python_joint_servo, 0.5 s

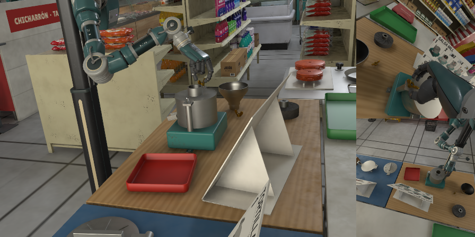R joints 15 39 -9 110 20 -87 41, 533 -313 212, -1 1 -100, 91 -41 -1, 33, tips 15 23 124, 24 71 125, 6 71 125, -10 40 66, -21 39 60. Torso joints 841. Base. Camera 690 -1708 588, -17 92 -36, 98 15 -9
arm.servo_j([0.269, 0.682, -0.160, 1.920, 0.342, -1.524, 0.714])
arm.gripper.move(0.033)
arm.move_thumb(0.015, 0.023, 0.124)
arm.move_index(0.024, 0.071, 0.125)
arm.move_middle(0.006, 0.071, 0.125)
arm.move_ring(-0.010, 0.040, 0.066)
arm.move_little(-0.021, 0.039, 0.060)
torso.move(0.841)
base.move(0.000, 0.000, 0.000)

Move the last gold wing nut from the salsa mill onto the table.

arm.servo_j([0.244, 0.672, -0.167, 1.900, 0.322, -1.482, 0.718])
arm.gripper.move(0.017)
arm.move_thumb(0.015, 0.034, 0.123)
arm.move_index(0.024, 0.063, 0.125)
arm.move_middle(0.006, 0.062, 0.125)
arm.move_little(-0.021, 0.039, 0.059)
base.move(0.000, 0.000, 0.001)
